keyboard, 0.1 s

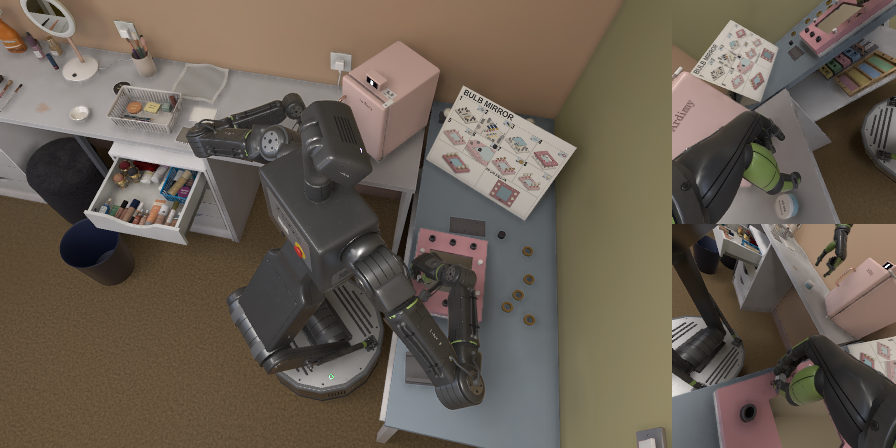R 259 1362 578, -2 100 2, -54 -3 84, 6, tips 15 37 124, 24 55 125, 7 60 125, -10 43 56, -22 42 51. L -30 1303 1020, 0 100 0, -99 0 10, 37, tips 15 -12 124, 15 -82 125, 6 -44 74, -9 -41 66, -21 -39 60. Base. Camera 1441, 0 87 49, 100 0 0

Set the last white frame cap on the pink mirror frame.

R> f2 x6
